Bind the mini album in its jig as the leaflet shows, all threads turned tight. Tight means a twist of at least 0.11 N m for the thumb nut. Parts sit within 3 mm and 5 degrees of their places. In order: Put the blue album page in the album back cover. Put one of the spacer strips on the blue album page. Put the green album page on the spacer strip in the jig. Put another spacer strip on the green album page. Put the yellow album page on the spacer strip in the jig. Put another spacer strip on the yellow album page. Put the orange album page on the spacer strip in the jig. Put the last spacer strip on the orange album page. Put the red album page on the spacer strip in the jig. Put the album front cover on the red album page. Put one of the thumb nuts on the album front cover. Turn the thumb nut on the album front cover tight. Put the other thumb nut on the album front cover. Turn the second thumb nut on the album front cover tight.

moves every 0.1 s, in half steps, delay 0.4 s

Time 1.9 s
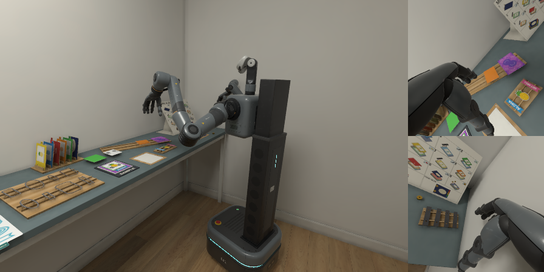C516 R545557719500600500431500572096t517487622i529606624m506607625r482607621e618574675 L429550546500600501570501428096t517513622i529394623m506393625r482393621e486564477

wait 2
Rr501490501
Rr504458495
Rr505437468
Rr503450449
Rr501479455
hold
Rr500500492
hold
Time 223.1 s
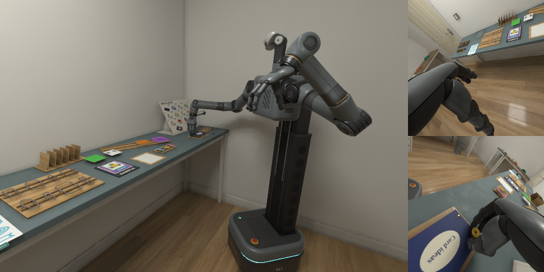C516 R481606652500600500484500401022t516527622i525565624m506565624r486543556e568551667 L554521422499600500597501525096t517513622i529394623m506393625r482393621e643535438

R499502499t501505500i500496500m500502501
hold
R500504500t500504500i500501500
Rt500503500
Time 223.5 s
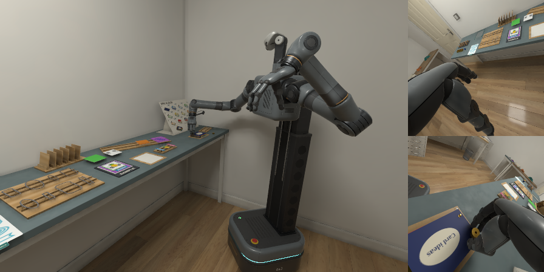C516 R481606652501600500490500401024t516526623i525565624m506566624r487541558e566551666 L554521422499600500597501525096t517513622i529394623m506393625r482393621e643535438

R500506500t500499500i500499500
R500506500500504500500t501513496i499492498m500493498r500500499
R499506499500526500500t503527489i499484495m500486495r500500497
R497506497500552500500t505536482i498480492m500482492
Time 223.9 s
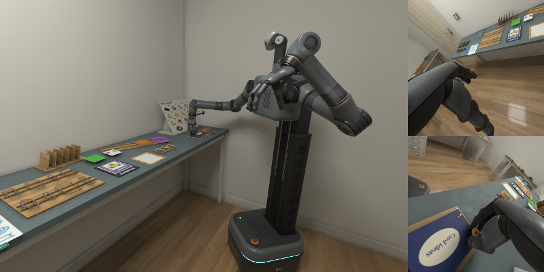C516 R481606652500600500489500401019t517531623i525564625m506568624r487540566e566551666 L554521422499600500597501525096t517513622i529394623m506393625r482393621e642535438

R499506499500580500500t505534483m500485493r500500497
R499504499500600500500t506535483i498481493m500484493r500500497e588528497
R499506499500608500500t507534483r500500497
R497506500500608500500t507532485i499483494m500485494r500500497e576538474
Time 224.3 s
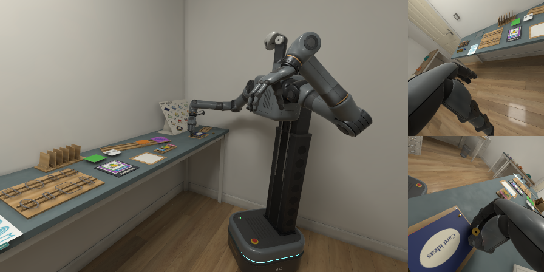C516 R481607652500600500482500402013t517534622i525562624m506564623r487540565e568551666 L554521422499600500597501525096t517513622i529394623m506393625r482393621e643535438

R497506500500608500500t506529487i499485494m500487494r500500497
R497506500500608500500t506527488i499486494m500488495e536564435
R496504501500608500500t506526489i499487495m500489495r500501498
R496504501501610499500t506525490
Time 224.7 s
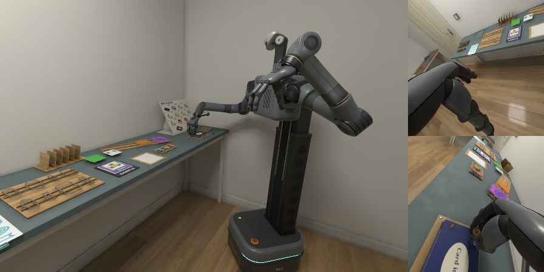C516 R481607651501600500418501442011t515534622i525560624m506564623r487540561e589558664 L555521422499600500597501525096t517513622i529394623m506393625r482393621e643535438

R496504501501608499500m500490496r500501499
R497504503501610499500r500501499
R499504504503610500500i499489496m500489496r500501499
R500504506503606497500m500488495r500501499
